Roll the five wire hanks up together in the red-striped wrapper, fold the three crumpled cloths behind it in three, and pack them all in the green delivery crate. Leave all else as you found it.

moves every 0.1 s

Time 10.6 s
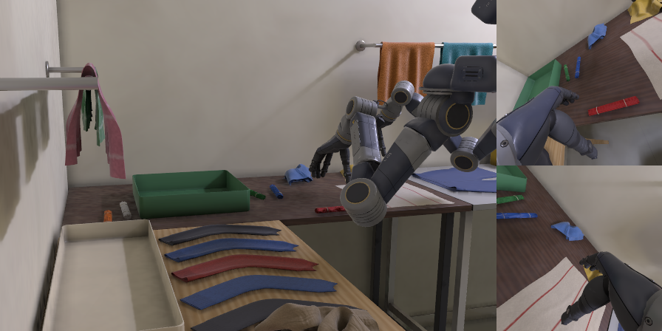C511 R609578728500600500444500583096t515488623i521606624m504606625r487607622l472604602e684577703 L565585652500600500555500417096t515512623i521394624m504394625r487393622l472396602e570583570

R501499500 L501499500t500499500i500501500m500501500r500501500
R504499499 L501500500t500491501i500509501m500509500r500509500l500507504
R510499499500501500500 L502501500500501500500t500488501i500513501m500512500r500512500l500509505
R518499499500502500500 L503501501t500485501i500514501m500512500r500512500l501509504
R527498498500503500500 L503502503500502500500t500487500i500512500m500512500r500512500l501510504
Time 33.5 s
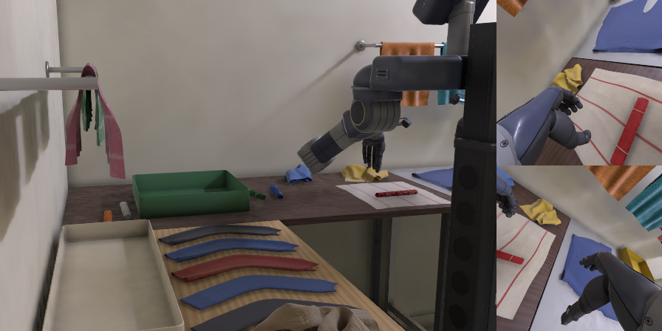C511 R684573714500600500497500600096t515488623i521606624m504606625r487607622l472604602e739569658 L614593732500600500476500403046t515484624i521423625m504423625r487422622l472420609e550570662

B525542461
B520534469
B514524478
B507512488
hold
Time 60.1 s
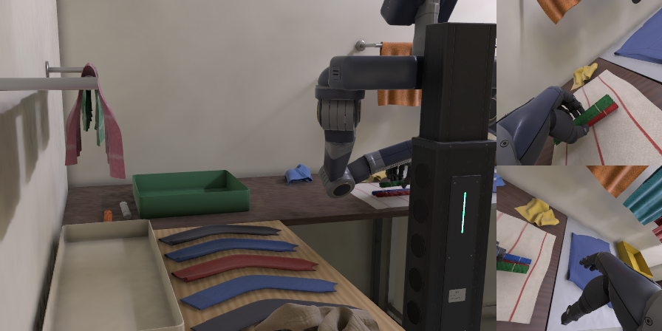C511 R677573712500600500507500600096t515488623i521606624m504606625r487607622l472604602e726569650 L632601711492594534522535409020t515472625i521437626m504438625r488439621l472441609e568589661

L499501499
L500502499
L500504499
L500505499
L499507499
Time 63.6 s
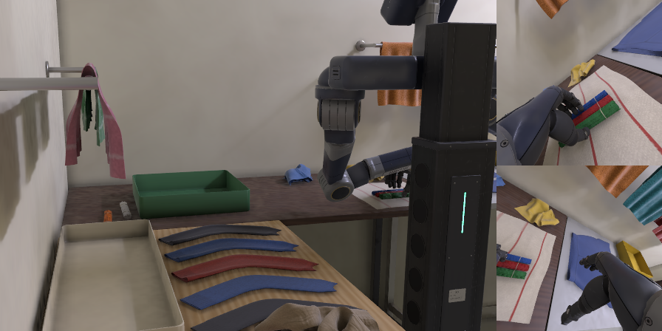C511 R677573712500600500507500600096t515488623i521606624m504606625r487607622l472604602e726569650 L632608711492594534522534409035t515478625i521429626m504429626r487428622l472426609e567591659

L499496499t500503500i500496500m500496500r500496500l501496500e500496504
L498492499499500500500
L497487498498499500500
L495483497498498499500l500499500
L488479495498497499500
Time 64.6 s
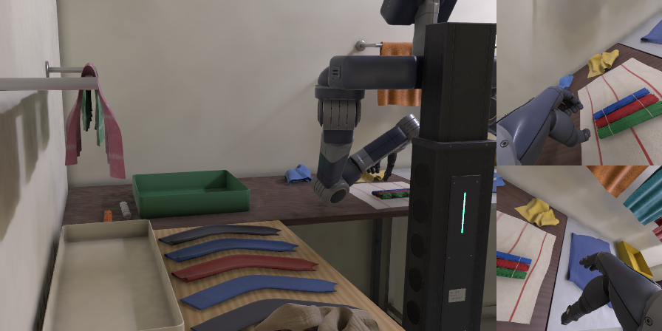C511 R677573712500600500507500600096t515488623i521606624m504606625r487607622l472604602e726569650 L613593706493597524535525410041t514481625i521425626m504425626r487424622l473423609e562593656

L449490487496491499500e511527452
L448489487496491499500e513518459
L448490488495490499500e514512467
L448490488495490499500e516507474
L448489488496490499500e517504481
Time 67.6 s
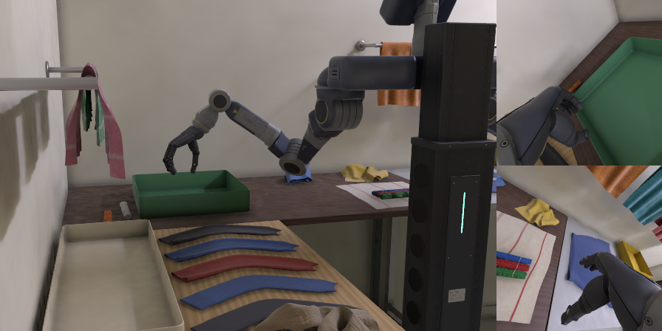C511 R677573712500600500507500600096t515488623i521606624m504606625r487607622l472604602e726569650 L450580661501600500600499507041t514481625i521425626m504425626r487424622l473422609e538573671

L491499497
hold
hold
hold
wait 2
L501500500
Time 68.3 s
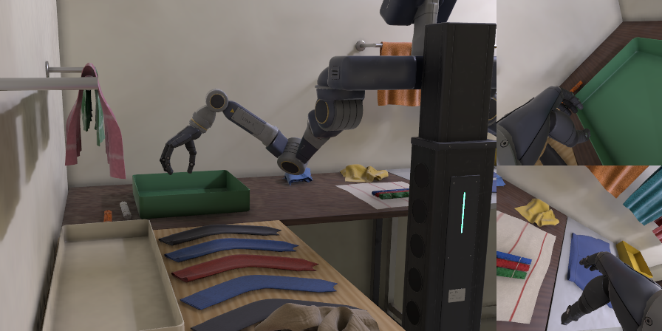C511 R677573712500600500507500600096t515488623i521606624m504606625r487607622l472604602e726569650 L448580661500600500600500508041t515481625i521425626m504425626r487424622l473423609e537573671

hold
hold
hold
L496500497
L490500495500499500500
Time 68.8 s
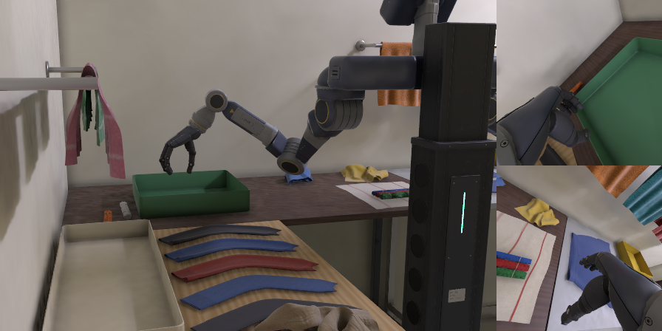C511 R677573712500600500507500600096t515488623i521606624m504606625r487607622l472604602e726569650 L447580660500600500600500509041t514481625i521425626m504425626r487424622l473423609e537573671

L482501492
L476502489500499500500
L469502486500498500500
L464502484500497500500
L461503483500497501500
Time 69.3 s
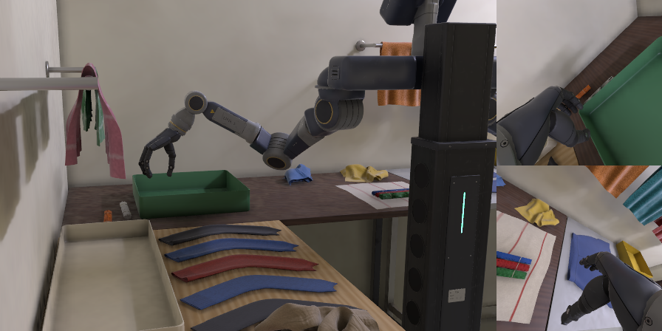C511 R677573712500600500507500600096t515488623i521606624m504606625r487607622l472604602e726569650 L434581655501600500599499512041t515481625i521425626m504425626r487424622l473422609e525568668

L461503483501497501500
L461502483501497501500e472484488
L461502483500497501500
L462503484
L463503484500498501500
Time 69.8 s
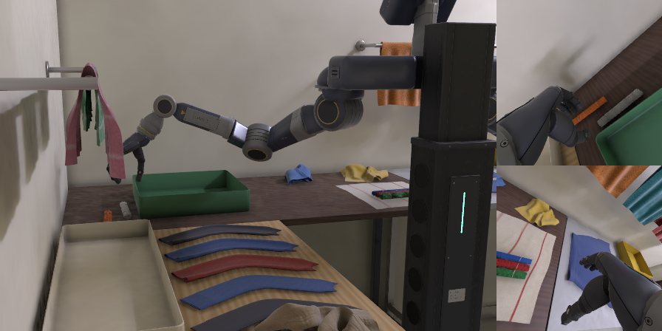C511 R677573712500600500507500600096t515488623i521606624m504606625r487607622l472604602e726569650 L410583645500600500599500517041t515481625i521425626m504425626r487424622l473422609e509560660

L466505486500497501500
L472509488
L480514491500499501500
L487518494
L493522496
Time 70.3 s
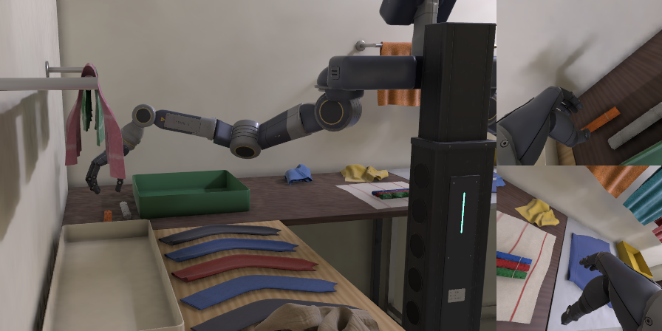C511 R677572712500600500507500600096t515488623i521606624m504606625r487607622l472604602e726569650 L398590640500600500598500520041t514481625i521425626m504425626r487424622l473422609e500556650

L497524497
L499522498
L500518499
L500512499
L500508498
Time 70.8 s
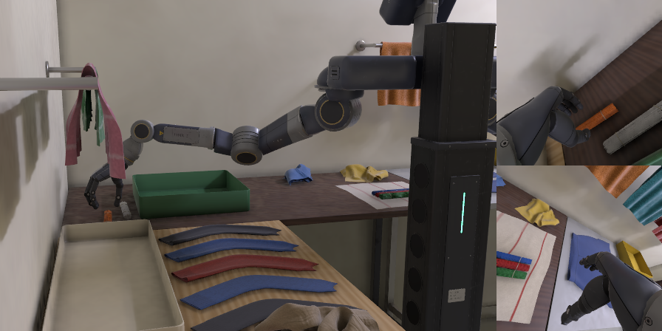C511 R677572712500600500507500600096t515488623i521606624m504606625r487607622l472604602e726569650 L397601639500600500598500520041t515481625i521425626m504425626r487424622l473423609e500561648

hold
hold
L501499500
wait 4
L501498499
hold
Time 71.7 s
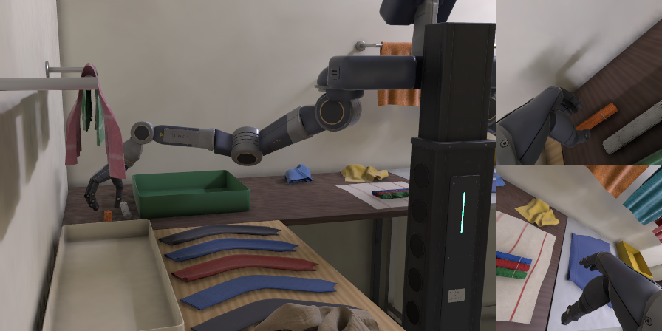C511 R677573712500600500507500600096t515488623i521606624m504606625r487607622l472604602e726569650 L397601639500600500598500520041t514481625i521425626m504425626r487424622l473423609e500561648

hold
hold
L501501499
L501503499
L500507499
L500510498
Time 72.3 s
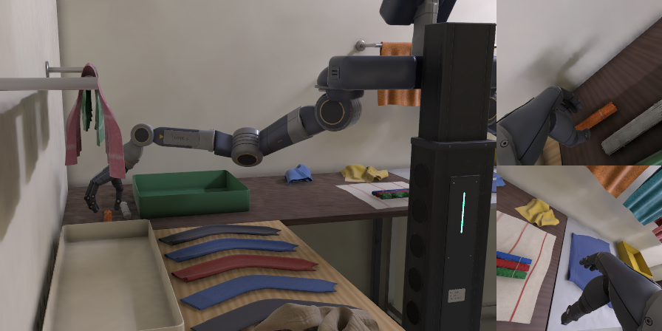C511 R677573712500600500507500600096t515488623i521606624m504606625r487607622l472604602e726569650 L397604639500600500598500520041t515481625i521425626m504425626r487424622l473422609e500562647

L501514497
L501515498500501500500e501503499
L501514498
L501511499
L501508498
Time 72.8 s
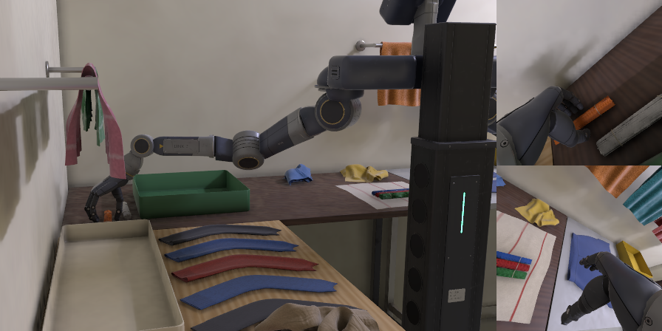C511 R677573712500600500507500600096t515488623i521606624m504606625r487607622l472604602e726569650 L397611638500600500598500519041t515481625i521425626m504425626r487424622l473423609e501564646

L501505499
hold
hold
Lt501501499i499499499
hold
L501503499t501495500i500505500m500505500r500505500l500503500
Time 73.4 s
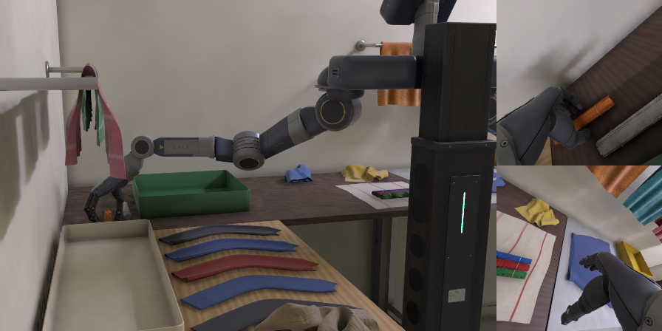C511 R677573712500600500507500600096t515488623i521606624m504606625r487607622l472604602e726569650 L397611638499600500598501519042t515482624i521425625m504425625r487424622l473423609e501564646

L501503499t500496500i500504500r500506500l500504500
Lt500496500i500504500m500505500r500506500l500504500
Lt500495500i500505500m500505500r500506500l500504500
Lm500505500r500506500l500504500
Li500505500m500505500r500506500l500504500
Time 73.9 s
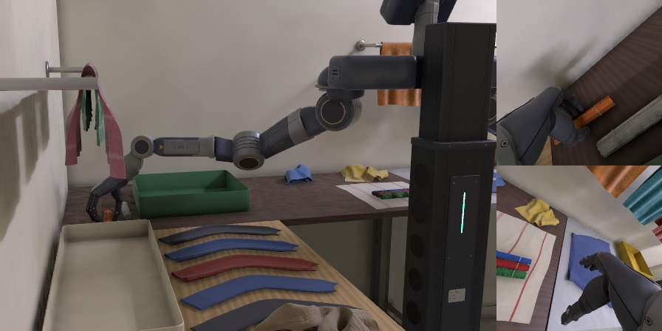C511 R677573712500600500507500600096t515488623i521606624m504606625r487607622l472604602e726569650 L397611638499600500598501519031t515477624i521430626m504432625r487434622l473429609e501564646

Lt500495500i500506500m500505500r500506500l500505500
Lt500495500i500506500m500505500r500506500l500505500
Lt500494500i500506500m500505500r500506500l500505500
Lt500499500i500507500m500501500r501501499l500506500
Li500506499l500506500
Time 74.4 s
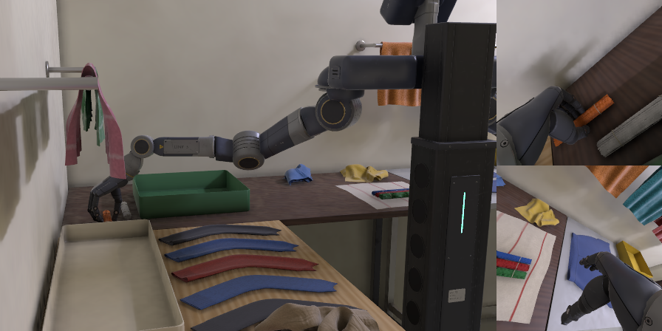C511 R677573712500600500507500600096t515488623i521606624m504606625r487607622l472604602e726569650 L397611638499600500598501519023t515475625i521437626m504438626r487440622l472438610e501564646

Lt500492498i500503499m500503499r501502499l500505500
L502504500500501499500t501483496i500506498m500505498r500501500
Lt502476494i500509497m500506498r500502499
Lt501477493i499511496m500506497r500503499
Lm501507497
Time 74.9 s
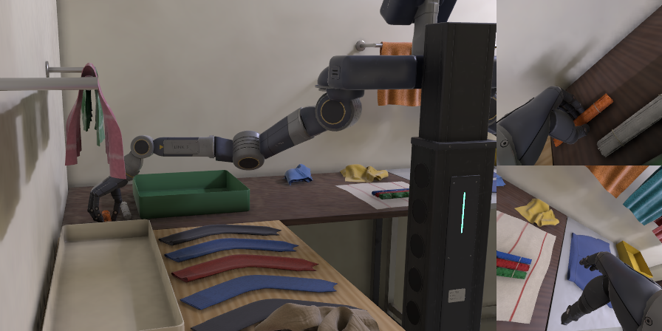C511 R677573712500600500507500600096t515488623i521606624m504606625r487607622l472604602e726569650 L397611638499600500598501519020t516473625i521437626m503438625r488441621l472442609e501564646

Li499512496
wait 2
L502502500
L502500500
L502496500
L503492500
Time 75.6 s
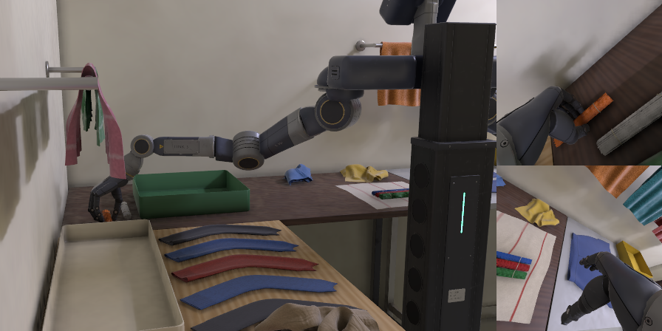C511 R677573712500600500507500600096t515488623i521606624m504606625r487607622l472604602e726569650 L397611638500600500598500518020t516473625i521437625m504438625r488441621l472442609e501564646

L504485500
L505481500
L507476501
L509473502500501500500
L510470502
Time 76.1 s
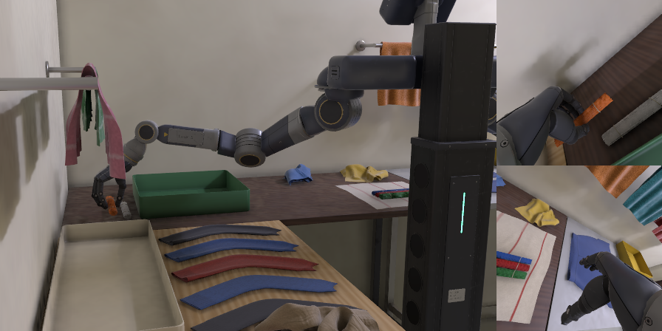C511 R677572712500600500507500600096t515488623i521606624m504606625r487607622l472604602e726569650 L400599639500600500598500518020t516473625i521437625m504438625r488441621l472442609e503563650

L512469503500502500500t499479493r500503499
L517471505e508494516
L522476507500503500500
L530482510500504499500
L537487513500505499500
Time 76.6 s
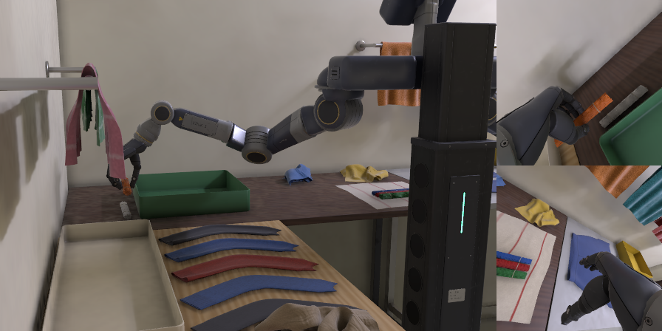C511 R677572712500600500507500600096t515488623i521606624m504606625r487607622l472604602e726569650 L412587643500600500599500512020t516473624i521437625m504438625r487441621l472442609e508562658

L542492515500505500500
L546496516500505500500
L548498517500506499500
L548497517500506499500e536514514
L548497517500506499500e536513512
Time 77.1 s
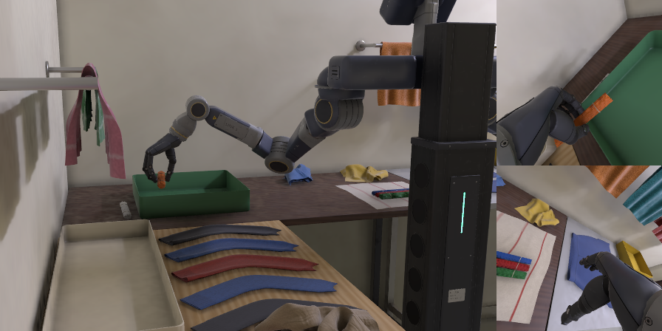C511 R677572712500600500507500600096t515488623i521606624m504606625r487607622l472604602e726569650 L435585652499600500600501503020t516473624i521437625m504438625r487441621l472442609e526571667

L548498517500506499500e536515508
L548499517500507499500e536516505
L548499517500508499500t498479494r501504499e536515502
L549500517500509499500e537515498
L550500516500510499500e537515495
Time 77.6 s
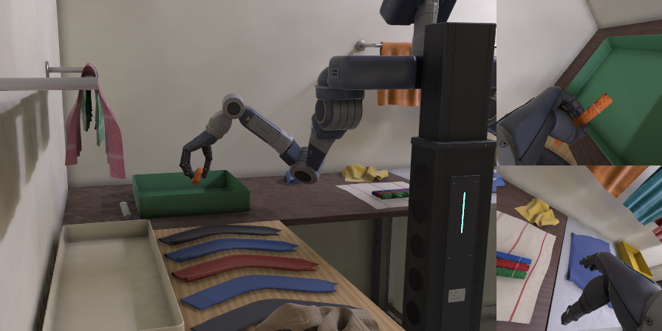C511 R677573712500600500507500600096t515488623i521606624m504606625r487607622l472604602e726569650 L461584662499600500599501488020t515473625i520437625m504439625r488441622l472442609e547580669

L550501515500511499500e536516492
L550502515500512499500e535516488
L549502516500512499500e534515486
L549502516500512499500e534514483
L550502516500512499500e532514480
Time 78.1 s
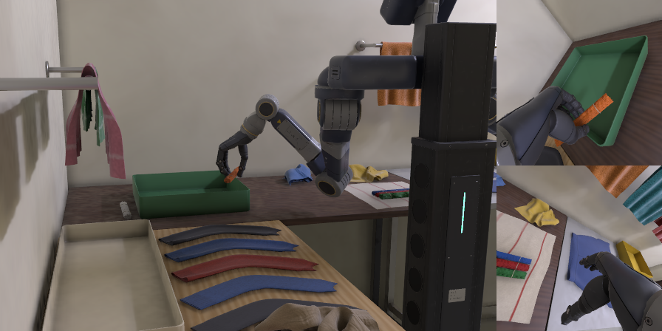C511 R677573712500600500507500600096t515488623i521606624m504606625r487607622l472604602e726569650 L489585671500600500594500467020t515473625i520438625m504439625r488441622l472442609e566588662

L550501516500512500500e530514477
L549502516500512500500t499478493i500510497m500506498e527513475
L549502516500512499500e524511473
L549502516500512499500e521510472
L549502516500512499500
